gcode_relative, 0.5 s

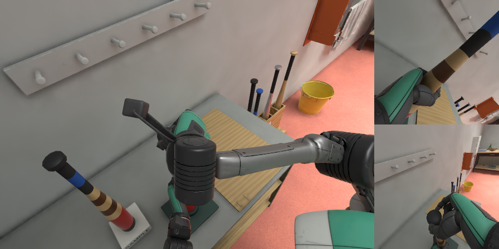R 535 63 491, 64 23 -74, 34 -94 0, 22, tips 15 22 124, 15 74 125, 6 44 65, -10 40 58, -21 40 52. L 545 15 220, 21 -97 -11, -98 -21 -1, 0, tips 18 -52 118, 22 -61 122, 5 -42 108, -12 -88 122, -39 -108 100. Base. Camera 265 176 839, 57 -35 -75, -63 -77 -11

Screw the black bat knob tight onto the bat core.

T1 G91 G1 X0.0 Y-0.4 Z-0.1 A0.0 B0.1 C-0.2 S7.4
T1 M100 (thumb) -0.5 -6.1 1.9
T1 M100 (index) -0.9 5.7 1.5
T1 M100 (middle) 0.0 1.0 -1.5
T1 M100 (ring) -0.9 0.7 -0.7
T1 M100 (little) -0.5 1.3 -1.1
